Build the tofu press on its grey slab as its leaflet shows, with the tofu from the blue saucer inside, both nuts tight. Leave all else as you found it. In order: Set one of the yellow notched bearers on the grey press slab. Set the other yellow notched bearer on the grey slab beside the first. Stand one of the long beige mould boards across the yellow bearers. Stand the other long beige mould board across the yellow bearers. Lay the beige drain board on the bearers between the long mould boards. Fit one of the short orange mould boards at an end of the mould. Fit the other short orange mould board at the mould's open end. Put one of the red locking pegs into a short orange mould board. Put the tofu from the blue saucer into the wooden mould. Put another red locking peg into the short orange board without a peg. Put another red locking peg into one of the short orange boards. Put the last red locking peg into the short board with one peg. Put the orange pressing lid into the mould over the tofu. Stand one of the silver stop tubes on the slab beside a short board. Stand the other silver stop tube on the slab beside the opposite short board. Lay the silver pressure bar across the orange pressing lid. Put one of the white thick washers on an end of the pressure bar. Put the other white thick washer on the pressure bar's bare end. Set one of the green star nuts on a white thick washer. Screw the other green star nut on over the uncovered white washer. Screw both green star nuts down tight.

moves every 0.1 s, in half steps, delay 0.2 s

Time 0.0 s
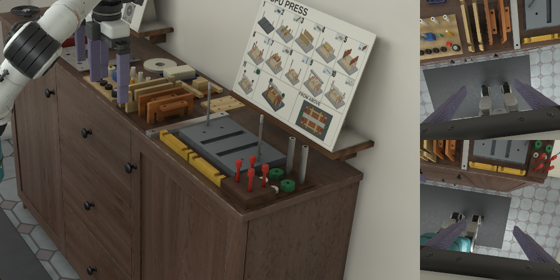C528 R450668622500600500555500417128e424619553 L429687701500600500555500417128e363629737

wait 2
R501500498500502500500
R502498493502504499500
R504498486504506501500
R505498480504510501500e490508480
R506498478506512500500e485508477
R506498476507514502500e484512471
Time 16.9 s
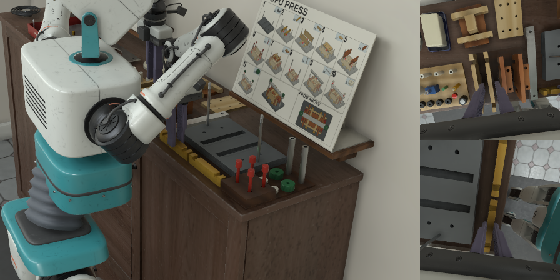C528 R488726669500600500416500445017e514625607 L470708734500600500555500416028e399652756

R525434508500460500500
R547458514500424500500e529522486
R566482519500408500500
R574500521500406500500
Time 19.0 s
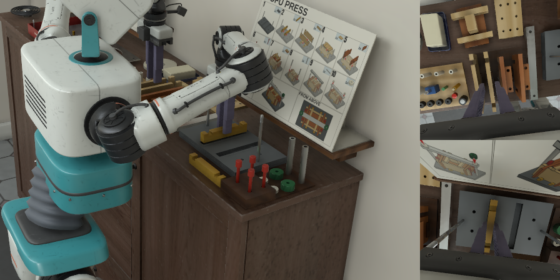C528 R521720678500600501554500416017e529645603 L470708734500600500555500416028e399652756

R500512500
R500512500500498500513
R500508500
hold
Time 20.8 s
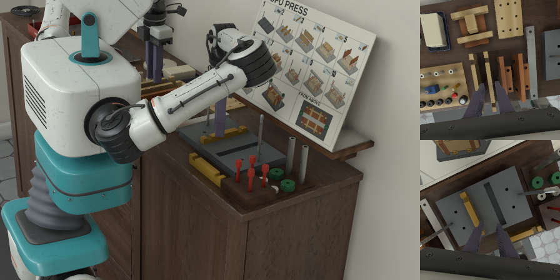C528 R516714662501600501493501400034e528635588 L470708734500600500555500416028e399652756

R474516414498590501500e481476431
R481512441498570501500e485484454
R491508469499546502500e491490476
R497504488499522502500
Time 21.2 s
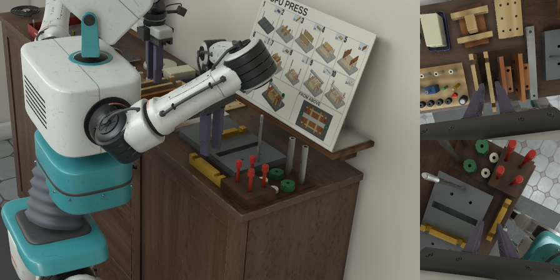C528 R510718641501600501430501429034e525628570 L470708734500600500555500416028e399652756

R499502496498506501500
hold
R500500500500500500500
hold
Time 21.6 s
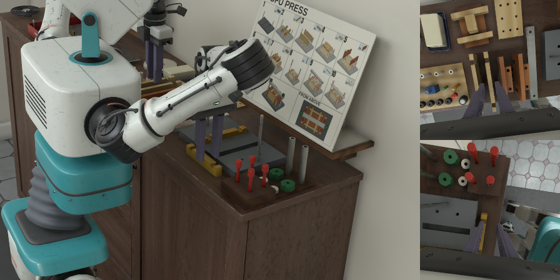C528 R509719637500600500416500446034e524627567 L470708734500600500555500416028e399652756

R499500504500500500488
R497498526
R493498548
R491500558500502500500
R493502556
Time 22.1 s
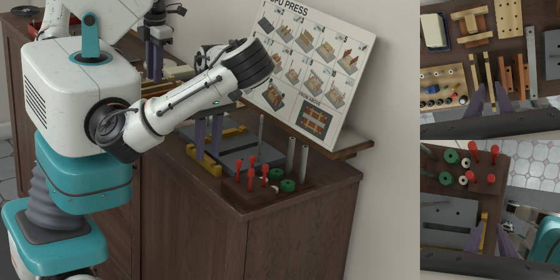C528 R509719639500600500416500446034e524627570 L470708734500600500555500416028e399652756

R495500535
hold
R500500500
hold
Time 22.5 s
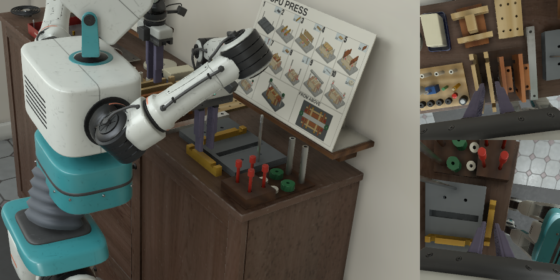C528 R507719650500600499416499446022e524627581 L470708734500600500555500416028e399652756

R500502500
R500514500
R499528498
R499536498
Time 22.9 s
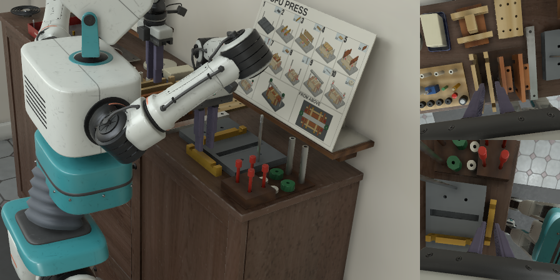C528 R507719650500600500416500446022e524627581 L470708734500600500555500416028e399652756

R500534500e503506512
R500520500
hold
hold
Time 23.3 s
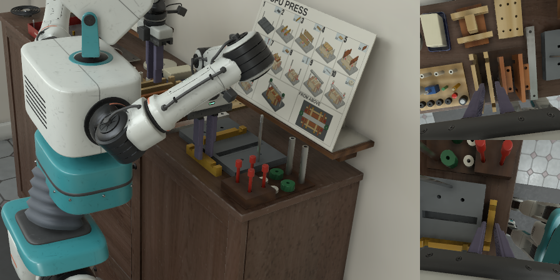C528 R507726649500600500416500446022e525629583 L470708734500600500555500416028e399652756

R500500500500500500478
hold
hold
hold
hold
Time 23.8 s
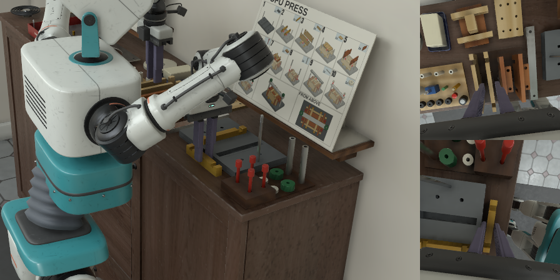C528 R507726649500600500416500446018e525629583 L470708734500600500555500416028e399652756

hold
R500484500
R500464500500494500500
R499446498500464500500
R501438496500432500500
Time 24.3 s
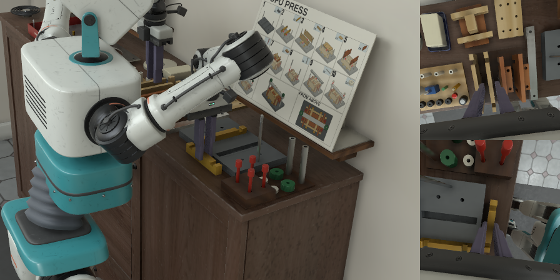C528 R507724649500600500416500446017e525628583 L470708734500600500555500416028e399652756

R513456503500414500500e510514485
R528484511500406500500e518526499
R548504524500400500500e524538512
R565512534500400500500
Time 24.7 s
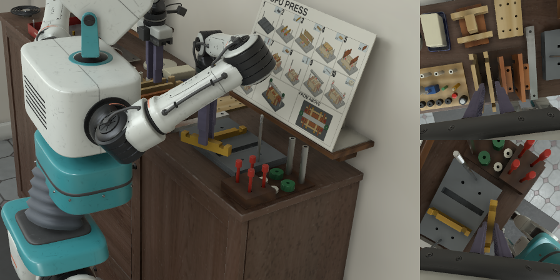C528 R509714650500600500454500411017e526629578 L470708734500600500555500416028e399652756

R580520542499402498500
R584522547501408498500
R567516537501428498500
R542508524501452498500e504516522
